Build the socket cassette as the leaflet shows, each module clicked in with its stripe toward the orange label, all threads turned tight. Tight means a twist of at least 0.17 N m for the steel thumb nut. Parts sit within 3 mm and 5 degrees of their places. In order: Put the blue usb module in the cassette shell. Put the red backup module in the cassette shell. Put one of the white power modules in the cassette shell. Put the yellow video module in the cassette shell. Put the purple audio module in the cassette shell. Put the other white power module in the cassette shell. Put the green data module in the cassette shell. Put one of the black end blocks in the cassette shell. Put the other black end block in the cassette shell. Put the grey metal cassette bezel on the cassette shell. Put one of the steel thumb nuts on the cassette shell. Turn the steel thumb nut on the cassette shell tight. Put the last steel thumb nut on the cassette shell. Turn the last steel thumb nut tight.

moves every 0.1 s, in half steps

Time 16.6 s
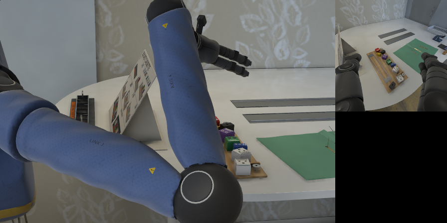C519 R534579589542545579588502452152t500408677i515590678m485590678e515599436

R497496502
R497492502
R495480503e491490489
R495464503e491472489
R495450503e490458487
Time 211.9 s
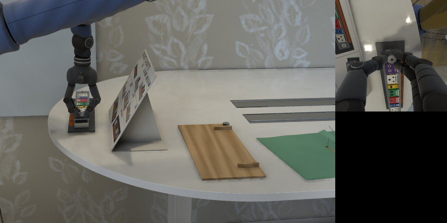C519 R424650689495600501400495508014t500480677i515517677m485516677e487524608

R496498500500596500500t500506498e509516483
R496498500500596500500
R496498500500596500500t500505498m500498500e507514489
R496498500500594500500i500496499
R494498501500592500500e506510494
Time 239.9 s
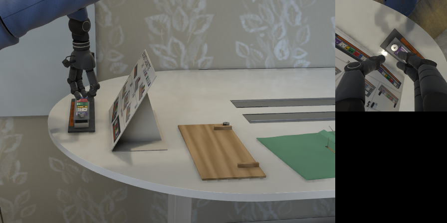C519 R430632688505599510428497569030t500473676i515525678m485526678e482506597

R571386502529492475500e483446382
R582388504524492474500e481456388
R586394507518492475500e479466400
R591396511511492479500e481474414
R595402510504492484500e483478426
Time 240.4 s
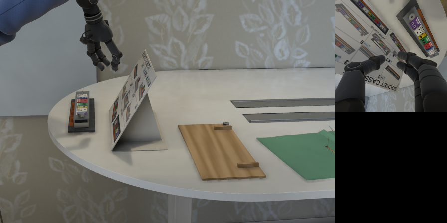C519 R453603689523592530422499563030t500473676i515525678m485526678e476494570

R604406510501492486500e484482439
R608416509497494488500e488488453
R617434511497494488500e495498468
R627456512497494488500e503510477
R628492511497494488500e513524490
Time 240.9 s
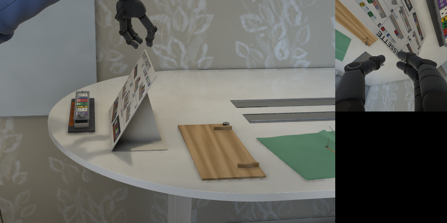C519 R488583691531590530418509557030t500473676i515525678m485526678e473492560

R630524510497494488500e522538498
R624552512497494488500e529548506
R617570511497494488500e533554508
R609584511497492488500e534560514
R604588510496492489500e534562517
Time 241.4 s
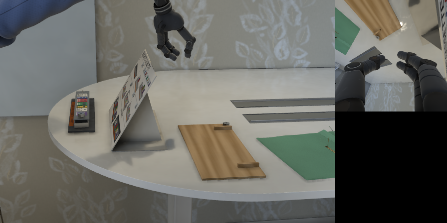C519 R518597693536589529416517551030t500473676i515525678m485526678e479502562

R601594509492492495500e534564529
R598594511489494504500e532560546
R596596512482494516500e530558573
R589594512478492525500e525554604
R574588511476494531500
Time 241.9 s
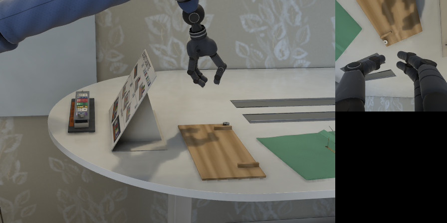C519 R545622694525595519411515542030t500473676i515525678m485526678e487516578

R563578511478496530500
R552570508480496529500
R545574505482496525500
R541578506486498520500
R526570505492498510500
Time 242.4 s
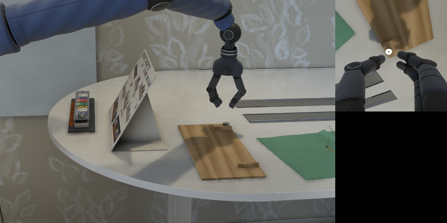C519 R560644695498600503407497538030t500473676i515525678m485526678e488532611

R509552504497500502500
R497530499
R495514499499500498500
hold
hold
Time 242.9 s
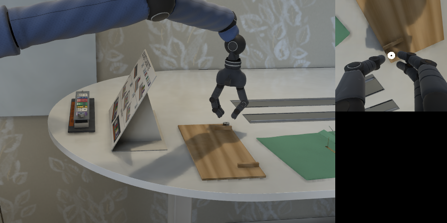C519 R561652695496600502407496537030t500473676i515525678m485526678e489538616

hold
hold
hold
hold
hold
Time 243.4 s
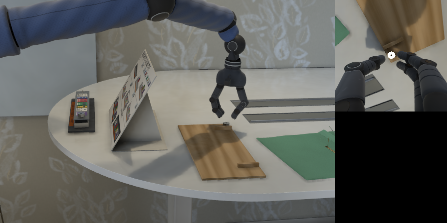C519 R561652696496600502407496537030t500473676i515525678m485526678e489538616

hold
hold
R494496501
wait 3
R496500500
R496506500
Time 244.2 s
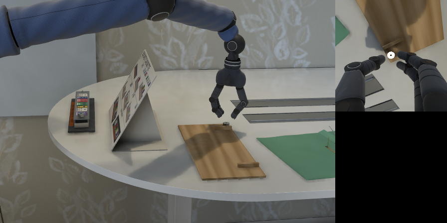C519 R561652696496600502407496537030t500473676i515525678m485526678e489538616

R496516500
R497524502
R497530502
R496530500
R495520499e499518517
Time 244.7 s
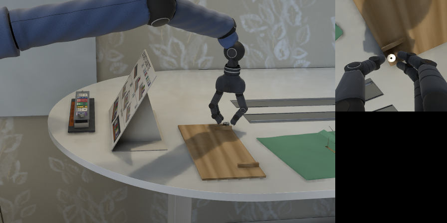C519 R561659696496600502407496537030t500473676i515525678m485526678e489543617

R496508500
hold
hold
hold
Rt500504500i500497500m500496500
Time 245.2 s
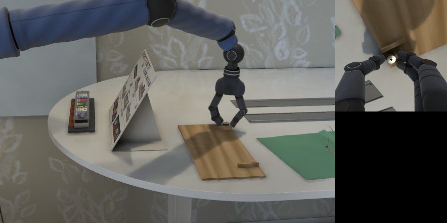C519 R561661696496600502407496537030t500473676i515525678m485526678e489542617

R497498499t500505500i500496500
Rt500505500m500496500
Rt500505500i500496500m500496500
Ri500496500m500496500
Ri500496500m500496500
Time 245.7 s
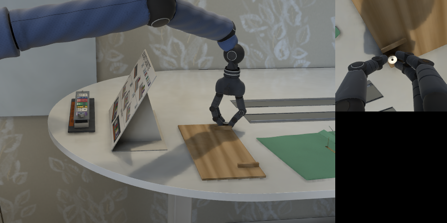C519 R561661696496600502407496537017t500480677i515519678m485520678e489542617

Rt500505498i500497499m500496499
Rt500513495i500492497m500491497
Rt500517493i500489496m500488495
Rt500514495i500491497m500489496
R496498500i500491497m500488496
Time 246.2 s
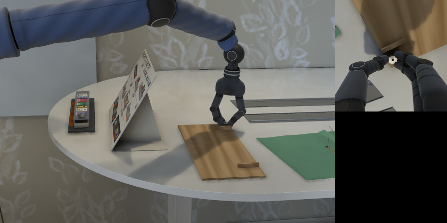C519 R561661696496600502407496537012t500483676i515517677m485519678e489543617

Rt500511495i500492497m500489496
Rt500510496i500493498m500490497
R496492500t500509497i500494498m500491497
R496484500
R494462501501498497500t500508497
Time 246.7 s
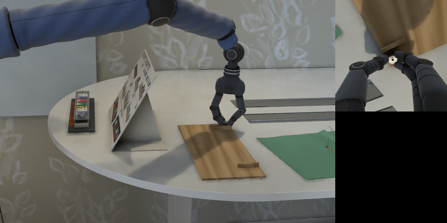C519 R561659696497600502407496537013t500483676i515517677m485519678e489542617

R486438504503494493500t500508497i500495498m500492497
R467418511508484486500t500507497e508468437
R448404518513472476500i500496499m500493498e513462406
R432402522514458466500t500506498e512470388
R424404529515444456500t500507498e511486386
